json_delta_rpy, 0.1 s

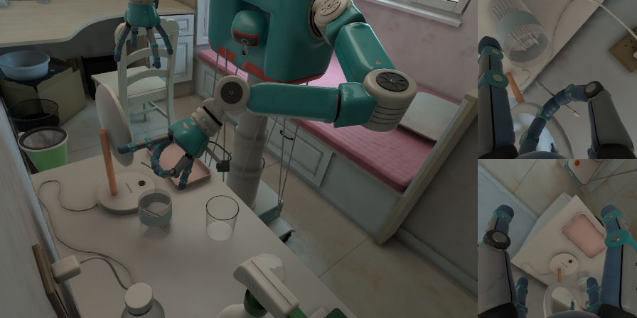R 449 9 269, 0 0 -100, 0 100 0, 126, tips 0 -73 123, 72 0 123, 0 72 123, -72 0 123. L 586 339 167, 75 -10 -65, 12 99 -1, 0, tips 0 5 111, 85 0 117, 0 -5 111, -87 0 116. Camera 772 772 574, -54 -58 -61, -78 61 12

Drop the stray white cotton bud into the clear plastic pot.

{"left": {"position": {"x": -0.4, "y": 0.5, "z": -0.4}, "rotation": {"roll": 0.2, "pitch": -0.3, "yaw": -0.1}}}
